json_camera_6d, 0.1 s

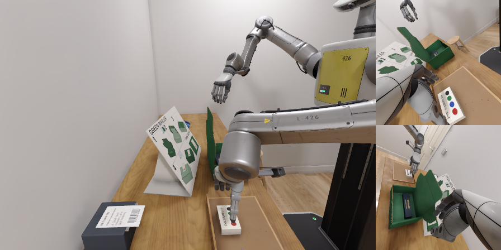R 184 -133 962, -5 95 31, -70 19 -69, 26, tips 15 29 134, 25 72 135, 6 72 135, -11 72 131. L 123 222 524, 4 95 32, 3 32 -95, 104, tips 9 9 133, 25 -112 135, 6 -112 135, -11 -112 132. Base. Camera 468, -4 -95 -31
{"right": {"position": [0.184, -0.133, 0.962], "rotation": [0.710, 0.250, -0.658, -0.702, 0.188, -0.686], "gripper": 0.026, "thumb": [0.015, 0.029, 0.134], "index": [0.025, 0.072, 0.135], "middle": [0.006, 0.072, 0.135], "ring": [-0.011, 0.072, 0.131]}, "left": {"position": [0.123, 0.222, 0.524], "rotation": [0.999, -0.043, 0.017, 0.030, 0.319, -0.947], "gripper": 0.104, "thumb": [0.009, 0.009, 0.133], "index": [0.025, -0.112, 0.135], "middle": [0.006, -0.112, 0.135], "ring": [-0.011, -0.112, 0.132]}, "base": [0.000, 0.000, 0.000]}

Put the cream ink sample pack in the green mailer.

{"right": {"position": [0.184, -0.134, 0.962], "rotation": [0.710, 0.248, -0.659, -0.702, 0.187, -0.687], "gripper": 0.026, "thumb": [0.015, 0.030, 0.134], "index": [0.025, 0.072, 0.135], "middle": [0.006, 0.072, 0.135], "ring": [-0.011, 0.072, 0.131]}, "left": {"position": [0.124, 0.229, 0.525], "rotation": [0.999, -0.039, -0.010, 0.002, 0.307, -0.952], "gripper": 0.104, "thumb": [0.009, 0.009, 0.133], "index": [0.025, -0.112, 0.135], "middle": [0.006, -0.111, 0.135], "ring": [-0.011, -0.111, 0.132]}, "base": [0.000, 0.000, 0.000]}
